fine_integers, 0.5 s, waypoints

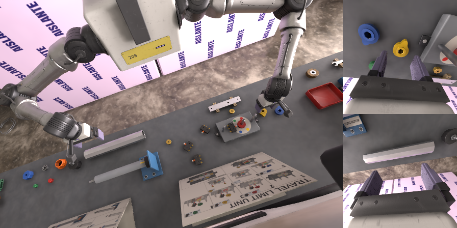R 316 -371 223, 0 0 -100, 0 -100 0, 94. L 377 459 50, 0 0 -100, -1 -100 0, 57. Base. Camera 659 24 851, -46 -3 -89, 28 94 -18
31552,-37091,22270,31412,0,1,9400,37729,45872,5025,-31408,86,-18,5729,0,0,0

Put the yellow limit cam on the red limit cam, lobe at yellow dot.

31547,-37089,22272,31413,1,0,9400,37597,45689,1634,-31412,103,17,1729,-7,-16,2
